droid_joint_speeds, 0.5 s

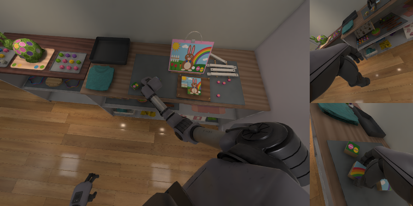R joints 17 -3 74 -9 -54 10, 586 -260 29, 0 0 -100, 99 -12 0, 48, tips 15 14 125, 23 77 126, 5 77 126, -11 40 66, -27 38 59. L joints -51 54 133 29 -35 6, 260 332 96, 0 0 -100, -85 53 0, 60, tips 15 -9 124, 24 -84 126, 5 -84 126, -11 -40 66, -27 -38 59. Torso joints 600. Base. Head -39 69. Camera 203 -36 828, 28 -23 -93, -63 -77 0

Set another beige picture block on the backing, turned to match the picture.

[-0.14, 0.16, 0.53, 0.12, -0.41, 0.08, 0.68, 0.000, 0.025, -0.005, -0.002, -0.015, -0.004, 0.000, -0.014, -0.003, 0.000, -0.002, -0.009, 0.000, -0.001, -0.008, 0.00, -0.01, 0.00, 0.00, 0.00, -0.01, 0.38, 0.000, 0.000, 0.000, 0.000, 0.000, 0.000, 0.000, 0.000, 0.000, 0.000, 0.000, 0.000, 0.000, 0.000, 0.000, 0.000, 0.000, 0.000, 0.000, 0.00, 0.00]
